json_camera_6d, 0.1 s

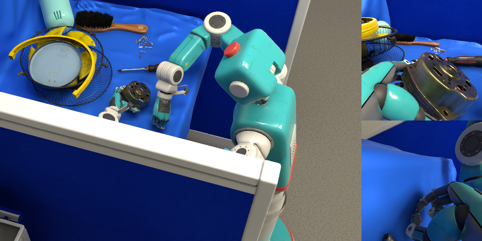R -66 12 1782, -37 57 73, 10 81 -58, 1, tips 10 21 72, 12 35 74, 4 29 45, -6 27 40, -14 27 36. L -145 -63 1784, 67 -6 74, 49 79 -37, 63, tips 10 12 79, 14 -75 79, 3 -75 81, -9 -73 79, -19 -67 69. Camera 1457, 4 -58 -81
{"right": {"position": [-0.066, 0.012, 1.782], "rotation": [0.924, 0.138, 0.356, 0.102, 0.809, -0.579], "gripper": 0.001, "thumb": [0.010, 0.021, 0.072], "index": [0.012, 0.035, 0.074], "middle": [0.004, 0.029, 0.045], "ring": [-0.006, 0.027, 0.040], "little": [-0.014, 0.027, 0.036]}, "left": {"position": [-0.145, -0.063, 1.784], "rotation": [0.562, -0.612, -0.556, 0.490, 0.788, -0.372], "gripper": 0.063, "thumb": [0.010, 0.012, 0.079], "index": [0.014, -0.075, 0.079], "middle": [0.003, -0.075, 0.081], "ring": [-0.009, -0.073, 0.079], "little": [-0.019, -0.067, 0.069]}}

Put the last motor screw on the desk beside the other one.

{"right": {"position": [-0.066, 0.012, 1.782], "rotation": [0.924, 0.138, 0.356, 0.102, 0.809, -0.579], "gripper": 0.012, "thumb": [0.009, 0.013, 0.072], "index": [0.010, 0.046, 0.073], "middle": [0.004, 0.029, 0.046], "ring": [-0.006, 0.027, 0.041], "little": [-0.014, 0.027, 0.037]}, "left": {"position": [-0.145, -0.063, 1.785], "rotation": [0.562, -0.613, -0.555, 0.490, 0.787, -0.374], "gripper": 0.062, "thumb": [0.009, 0.008, 0.080], "index": [0.012, -0.070, 0.081], "middle": [0.003, -0.070, 0.081], "ring": [-0.007, -0.069, 0.080], "little": [-0.019, -0.067, 0.069]}}
